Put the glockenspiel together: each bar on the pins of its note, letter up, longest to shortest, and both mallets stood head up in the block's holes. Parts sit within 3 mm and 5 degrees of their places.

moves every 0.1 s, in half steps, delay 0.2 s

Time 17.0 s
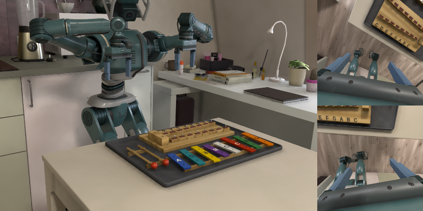C515 R458562598501600500438500422110e384515588 L531556638500600500438500422110e561520704

hold
B501500504
B505498515
B510496529
B515495543
B519494555
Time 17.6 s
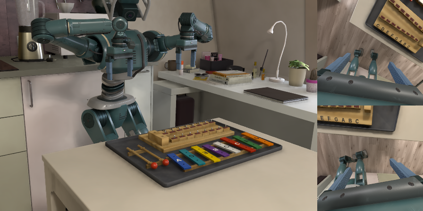C515 R462562597501600500440500420110e387515586 L534556640500600500440500420110e561520706

B523493565
B524493571
B525493573
B525493574
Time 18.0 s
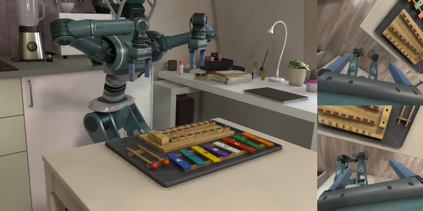C515 R485562593501600500454500411110e410515571 L549556647500600500455500411110e564520716

B524493570
B522493564
B519494554
B514496542
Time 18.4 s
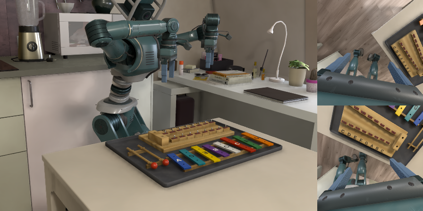C515 R514562595500600500475500403110e446515557 L565556661500600500475500403110e565520732

B509497528
B504499512
hold
hold
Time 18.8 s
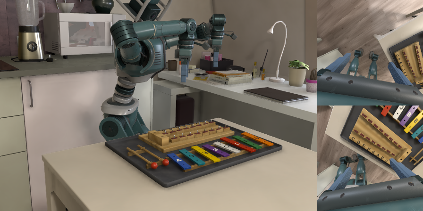C515 R529562598500600500485500401110e469515552 L572556670500600500486500401110e564520741

hold
hold
hold
R500500502
R499502506504504501500
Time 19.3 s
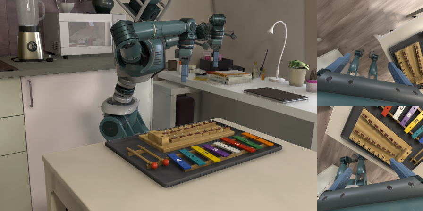C515 R529562598501600500485500401110e470515552 L572556670500600500486500401110e564520742

R499502512508508502500
R499504518514512503500
R497504526518518503500
R495504534523522506500e495510497
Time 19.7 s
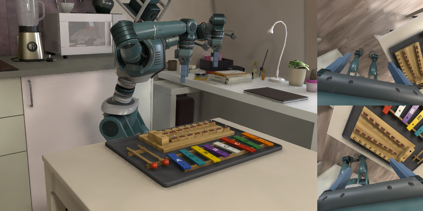C515 R529563600500600504481504402110e470515552 L572556670500600500486500401110e564520742

R496502540529528507500e494508499
R498498547532534510500e495510497
R501494554538538514500e495516495
R502490556543542519500e495516497
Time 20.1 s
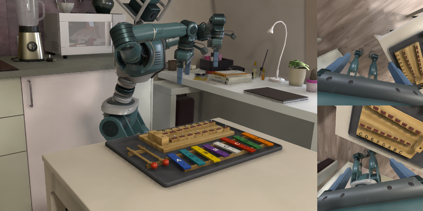C515 R528563608498597523463521409110e469517551 L572556670500600500486500401110e564520742

R505482561545548524500
R509472562548552529500
R515462562553556536500e496528493
R522452559557560543500e493524494
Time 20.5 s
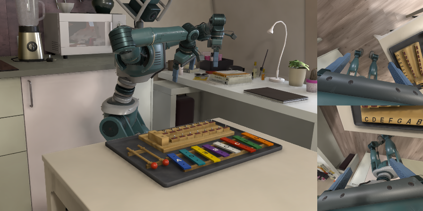C515 R529560620497585553433538436110e468520551 L572556670500600500486500401110e564520742

R530444551559562550500e493524496
R541438543565564560500
R552432530567562569500
R561432513570558575500e499530496
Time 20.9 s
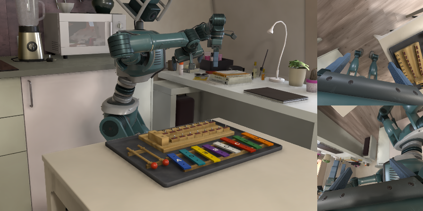C515 R535549632505554584404525490110e467525549 L572556670500600500486500401110e564520742

R571434497575558585500e497530497
R582440479580556592500e495538495
R590454461584552600500e499540496
R594474446589546603500
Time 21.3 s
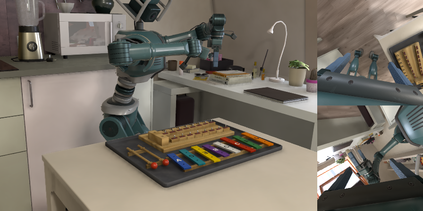C515 R548535633527512596413460529110e466532548 L572556670500600500486500401110e564520742

R597496434593542606500
R598522424598538611500
R593550416603536615500
R588580415605538615500
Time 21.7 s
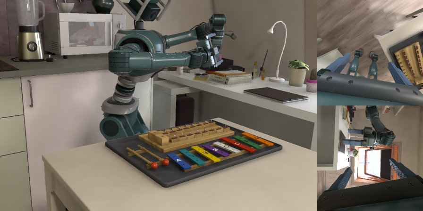C515 R568531621560485579477403498110e466538548 L572556670500600500486500401110e564520742

R577604416598542611500
R562612417578546598500
R542600418548548580500
R522588415523546570500
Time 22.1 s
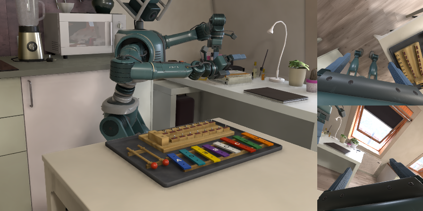C515 R586550603588499548538440430110e468546548 L572556670500600500486500401110e564520742

R501576414511544563500e505484497
R484570416508542560500e501480496
R469564420508542556500e498486500
R455562427510542556500e499488498
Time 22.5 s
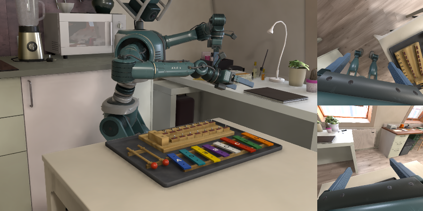C515 R589568585590538520531474409110e469546548 L572556670500600500486500401110e564520742

R448548435511542552500e500490498
R445534447515540547500e500494498
R446522460516536541500e500498498
R446514468515534537500e502500499
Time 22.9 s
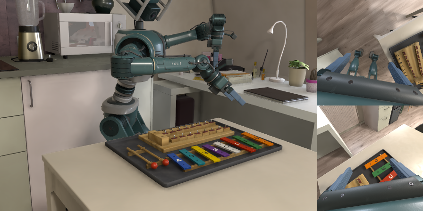C515 R579580570571570500508492401110e468543548 L572556670500600500486500401110e564520742

R448506476514532534500e502500499
R449500481514532533500e504500499
R450496485513530530500e504500499
R450494487512528528500e502500499
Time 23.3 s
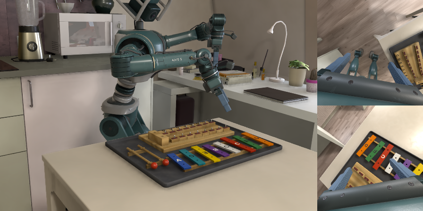C515 R568582564549587495484503401110e468542548 L572556670500600500486500401110e564520742

R451492490510526527500
R452490492510524525500e502500499
R455488497509520523500e502498499
R457488497507518522500
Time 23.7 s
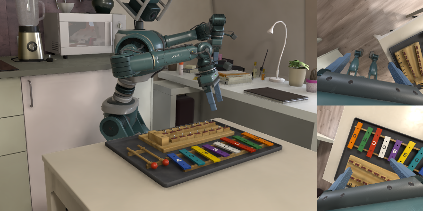C515 R557581561529596495463506407110e469542548 L572556670500600500486500401110e564520742

R459488498505516520500e502500499
R464486497506514518500e500500498
R468486498504514517500
R473488499502510515500
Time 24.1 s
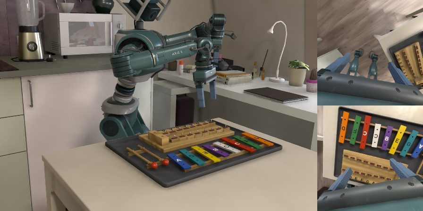C515 R548578561514599497450505414110e469541548 L572556670500600500486500401110e564520742

R475490500503508511500e500498498
R480492499504508509500e496496499
R484494500502506509500e500498498
R489496501500504506500e502500499
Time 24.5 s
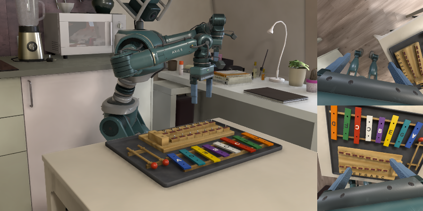C515 R542575561504600500443502418110e469541548 L572556670500600500486500401110e564520742

R494498500e502500499
R498498500e500500500
Re502500499
Re502500499
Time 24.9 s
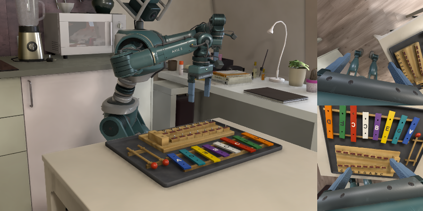C515 R540575561500600500441500419110e469541548 L572556670500600500486500401110e564520742

Re500500500
hold
hold
R514508495500500500460
R530516489500494500460
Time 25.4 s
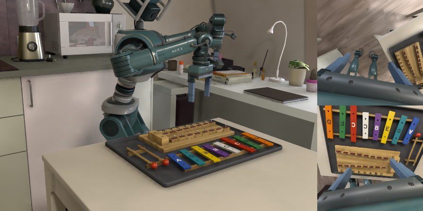C515 R540574561500600500441500419110e469541548 L572556670500600500486500401110e564520742

R540522488500472500460
R543522486500450500460
R538520487500436500460
R534518488500430500463
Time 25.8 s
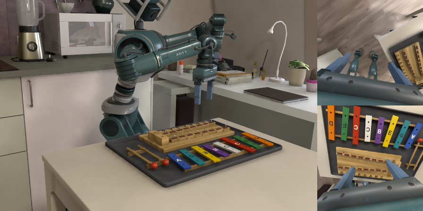C515 R546577559500600500448500414085e475545548 L572556670500600500486500401110e564520742

R532518489500428500500
R532516489500428500500
R534516490500428500500
R532516489500430500500
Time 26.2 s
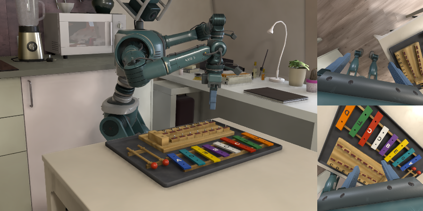C515 R553581557500600500495500400059e482550549 L572556670500600500486500401110e564520742

R532518489500428500500
R532516489500428498500
R532516489499430498500
R534516490498428500500
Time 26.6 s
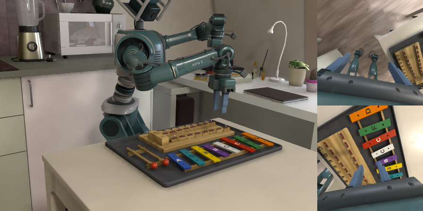C515 R560585554499600501547501412039e489553550 L572556670500600500486500401110e564520742

R532518489500430500500
R532518489500428500500
R530518489500430500500
R529520491500428500500
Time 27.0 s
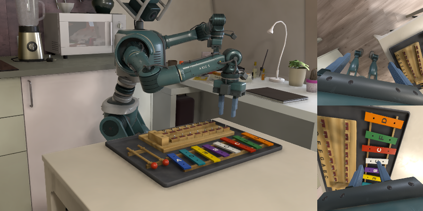C515 R566588552499600500581500442039e495555552 L572556670500600500486500401110e564520742

R527524490500428498500
R525528492500428498500e515500506
R520530493500430500500e513498505
R517532496500430500500
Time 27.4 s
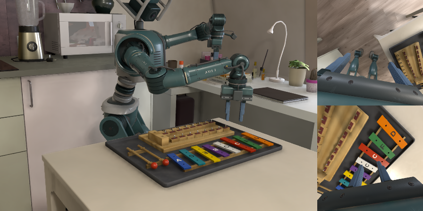C515 R573593550500600500600500497039e500556554 L572556670500600500486500401110e564520742

R511538497500438498500
R504542499500450498500
R500538500500470500500
R500528500
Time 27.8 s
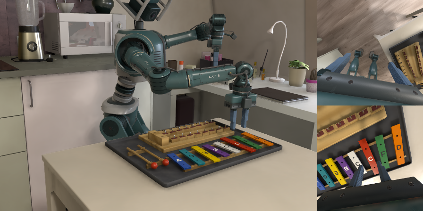C515 R577600549500600500589500545039e503557556 L572556670500600500486500401110e564520742

R500516500
hold
hold
hold
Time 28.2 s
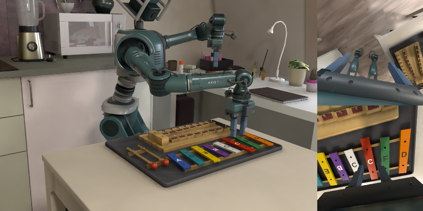C515 R577607549500600500582500557039e502559556 L572556670500600500486500401110e564520742

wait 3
R500512500
R500524498
R500532498
R500532498
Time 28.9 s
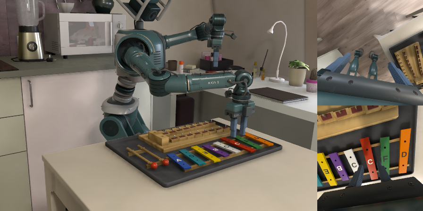C515 R577607549500600500582500557039e502559556 L572556670500600500486500401110e564520742

R500528500
R502522500
R500514500
hold
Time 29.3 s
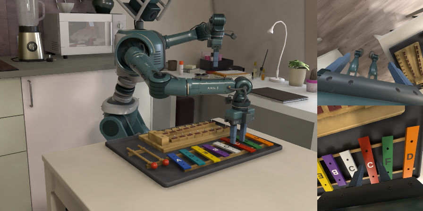C515 R577614548500600500582500557039e502561556 L572556670500600500486500401110e564520742

hold
R500498500500500500482
hold
hold
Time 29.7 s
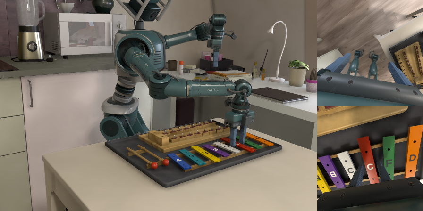C515 R577616548500600500582500557039e502562557 L572556670500600500486500401110e564520742

hold
hold
R500500500500500500492
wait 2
R500482500
R500462502498502500500
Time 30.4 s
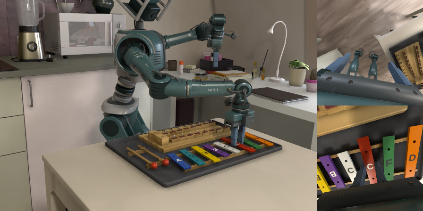C515 R577615548500600500582500557026e502562557 L572556670500600500486500401110e564520742

R498446508498520500500
R496444516500540500500
R496456526500558500500
R494474532500568500500
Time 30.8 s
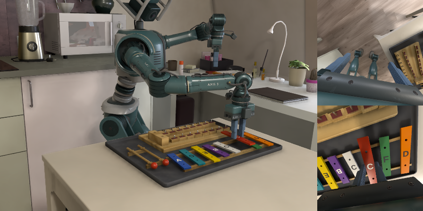C515 R577607549500600499588500548026e502560556 L572556670500600500486500401110e564520742

R493488535500574500500
R491492537502576500500
R492496539502574500500
R493498537500572500500
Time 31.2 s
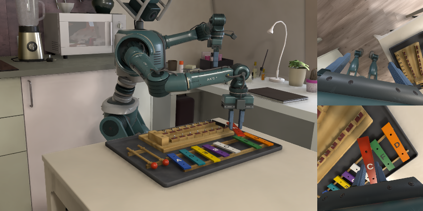C515 R575602556500600499600500499026e501559556 L572556670500600500486500401110e564520742

R493500537500574500500e496502499
R493500537500576500500
R490500539500576500500
R490500539500574500500
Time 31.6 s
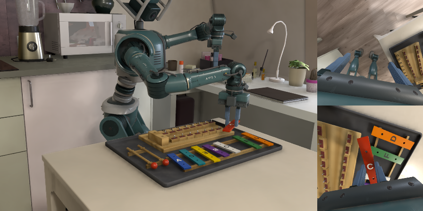C515 R574601564500600499585499448026e500561556 L572556670500600500486500401110e564520742

R493500537502574500500
R493500537502574500500
R493500537500574500500
R493500537500574500500
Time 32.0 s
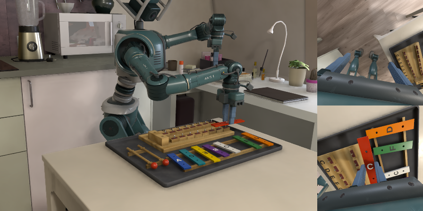C515 R572601572500600500551500414026e500563556 L572556670500600500486500401110e564520742

R493500537500574500500e500494498
R491500537500574500500e502492499
R491500537502574500500e503504503
R492502539502574500500e505504503
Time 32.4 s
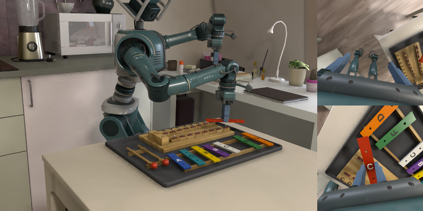C515 R570601581500600499493499400026e501564557 L572556670500600500486500401110e564520742

R492500539500574500500e508496502
R493500537500572500500e507502504
R492506541500566500500e509510506
R492510539500554500500e509508506
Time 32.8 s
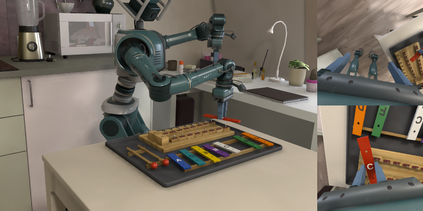C515 R569601589500600500442500419026e502564557 L572556670500600500486500401110e564520742

R495516528500534500500e502500500
R497520514502514500500e499494498
R497514503
hold
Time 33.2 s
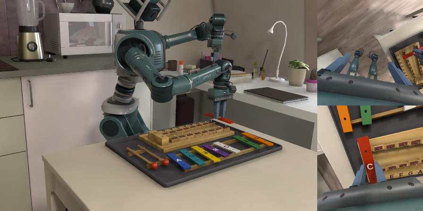C515 R567604596500600500418500442026e504565559 L572556670500600500486500401110e564520742

R500502500
hold
R500500500
hold
hold
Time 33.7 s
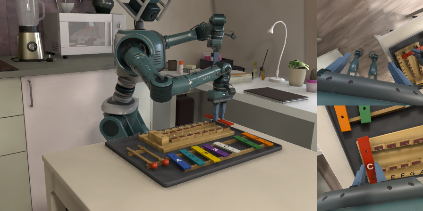C515 R567606596500600500418500443026e503565558 L572556670500600500486500401110e564520742

R501504502498502500500
R503510503
R503514503
R502514500
R500516500
R500518500
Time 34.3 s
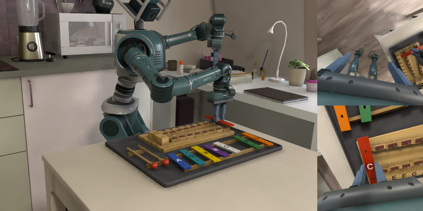C515 R568607597500600500418500443026e504566559 L572556670500600500486500401110e564520742

R500512500
R500506500
hold
hold
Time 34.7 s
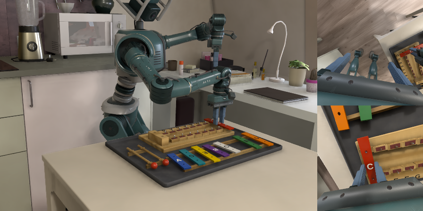C515 R568611597500600500418500443026e503567559 L572556670500600500486500401110e564520742

R500502500500500502510
R500502500500500502507
R500500500500500500500
hold
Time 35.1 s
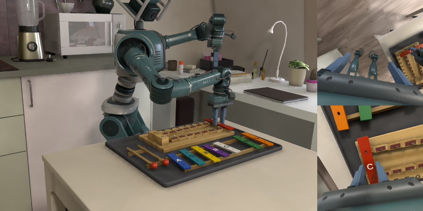C515 R568611597500600499418499443036e504567559 L572556670500600500486500401110e564520742

hold
hold
R500484500
R503466497
R517454482
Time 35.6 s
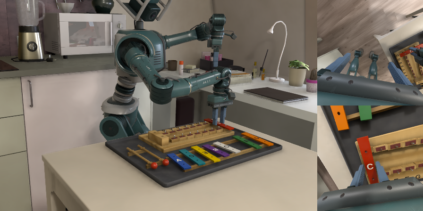C515 R568611597500600499418499443033e504567559 L572556670500600500486500401110e564520742

R536458464500502500500
R555474446500504500500
R567490432500504500500
R571500425500506500500
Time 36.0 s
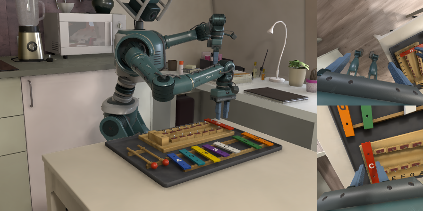C515 R571603593500600499417500444033e506564559 L572556670500600500486500401110e564520742

R573504426
R572504428500504498500
R572504428499504498500
R567506430499504498500
